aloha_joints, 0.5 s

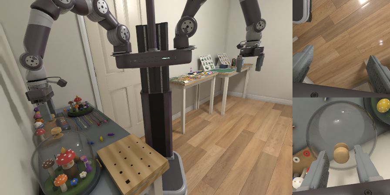R joints 36 46 28 79 0 28 31, 410 -442 981, 0 0 -100, 92 39 0, 46. L joints 89 24 32 100 0 24 -89, 68 546 1057, 0 0 -100, 0 100 0, 94. Torso joints 884. Base. Camera 879 25 1199, -94 -10 -32, -8 99 -8
[1.550, 0.411, 0.562, 1.743, 0.000, 0.427, -1.550, 1.00, 0.626, 0.800, 0.486, 1.374, -0.001, 0.485, 0.545, 0.49, 0.884, 0.000, 0.000, 0.000]

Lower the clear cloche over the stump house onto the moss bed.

[1.550, 0.411, 0.563, 1.743, -0.001, 0.426, -1.549, 1.00, 0.625, 0.822, 0.491, 1.361, -0.004, 0.468, 0.548, 0.06, 0.884, 0.000, 0.000, 0.000]
